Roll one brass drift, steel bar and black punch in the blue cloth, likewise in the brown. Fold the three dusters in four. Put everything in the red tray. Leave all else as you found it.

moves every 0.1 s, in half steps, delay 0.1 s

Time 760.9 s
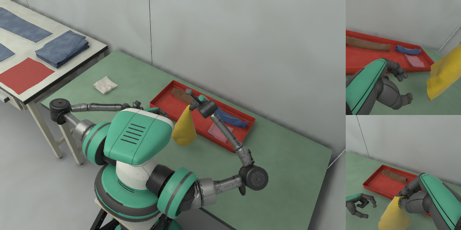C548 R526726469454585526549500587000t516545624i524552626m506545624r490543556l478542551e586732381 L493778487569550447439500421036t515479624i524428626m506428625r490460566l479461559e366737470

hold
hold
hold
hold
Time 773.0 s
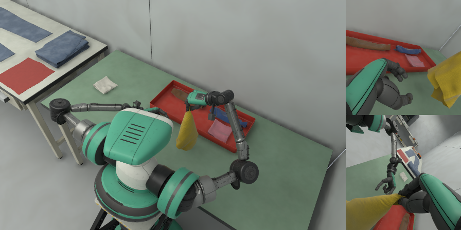C548 R524727468483594528409474532000t516547624i525553626m506546625r490543556l478542551e581743393 L493778487569550447439500421036t515479624i524428626m506428625r490460566l479461559e366737470

hold
hold
hold
hold
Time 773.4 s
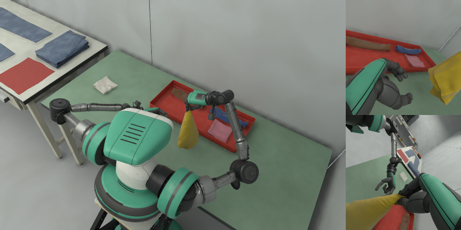C548 R524727468483594528409474532000t516546624i525553626m506546625r490543556l478542551e581743393 L493778487569550447439500421036t515479624i524428626m506428625r490460566l479461559e366737470

hold
hold
hold
hold
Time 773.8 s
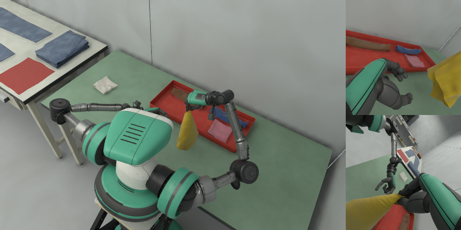C548 R524727468483594528409474532000t516547624i525553626m506546625r490543556l478542551e581743393 L493778487569550447439500421036t515479624i524428626m506428625r490460566l479461559e366737470

hold
hold
hold
hold
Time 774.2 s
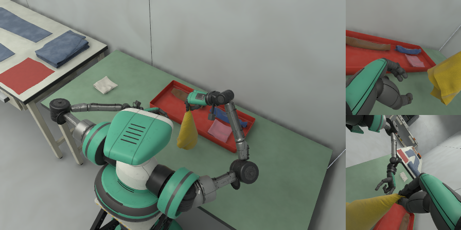C548 R524727468483594528409474532000t516547624i525553626m506546625r490543556l478542551e581743393 L493778487569550447439500421036t515479624i524428626m506428625r490460566l479461559e366737470

hold
hold
hold
hold
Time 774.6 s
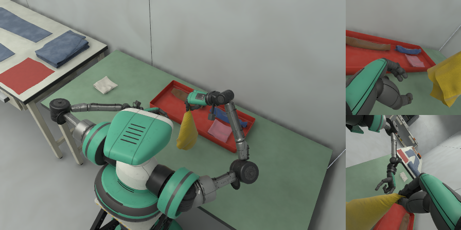C548 R524727468483594528409474532000t516547624i525553626m506546625r490543556l478542551e581743393 L493778487569550447439500421036t515479624i524428626m506428625r490460566l479461559e366737470

hold
hold
hold
hold
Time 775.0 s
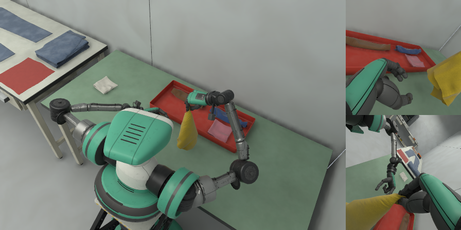C548 R524727468483594528409474532000t516547624i525553626m506546625r490543556l478542551e581743393 L493778487569550447439500421036t515479624i524428626m506428625r490460566l479461559e366737470

hold
hold
hold
hold
